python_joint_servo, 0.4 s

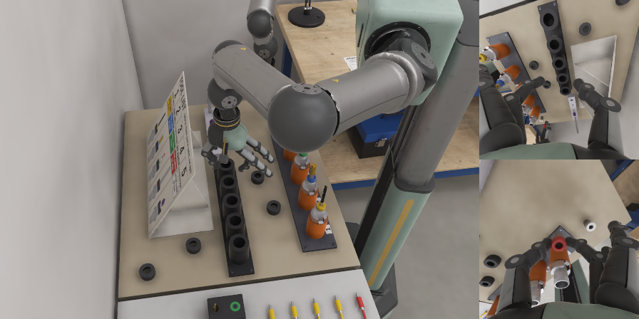R joints 91 31 -121 123 -67 -13 -66, 364 -158 972, -4 -6 -100, -42 -91 7, 19, tips 0 -20 145, 23 81 144, 0 17 146, -23 80 144. L joints 123 56 -125 128 -73 10 -22, 416 281 1136, -2 0 -100, 100 0 -2, 46, tips 0 33 145, 23 -103 129, 0 -31 147, -23 -102 129. Torso joints 905. Base. Camera 289 984 1951, 9 -66 -74, -99 -15 1
right.servo_j([1.588, 0.537, -2.107, 2.138, -1.171, -0.230, -1.157])
right.gripper.move(0.019)
right.move_thumb(0.000, -0.020, 0.145)
right.move_index(0.023, 0.081, 0.144)
right.move_middle(0.000, 0.017, 0.146)
right.move_ring(-0.023, 0.080, 0.144)
left.servo_j([2.141, 0.975, -2.190, 2.233, -1.279, 0.176, -0.388])
left.gripper.move(0.046)
left.move_thumb(0.000, 0.033, 0.145)
left.move_index(0.023, -0.103, 0.129)
left.move_middle(0.000, -0.031, 0.147)
left.move_ring(-0.023, -0.102, 0.129)
torso.move(0.905)
base.move(0.000, 0.000, 0.000)

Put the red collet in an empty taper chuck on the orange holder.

right.servo_j([1.698, 0.300, -1.999, 2.284, -1.233, -0.095, -0.726])
right.gripper.move(0.004)
right.move_thumb(0.000, -0.007, 0.140)
right.move_index(0.023, 0.077, 0.146)
right.move_middle(0.000, -0.003, 0.138)
right.move_ring(-0.023, 0.077, 0.145)
left.servo_j([2.148, 0.977, -2.188, 2.235, -1.283, 0.183, -0.389])
left.move_thumb(0.000, 0.032, 0.145)
left.move_middle(0.000, -0.032, 0.146)
left.move_ring(-0.023, -0.102, 0.130)
torso.move(0.903)
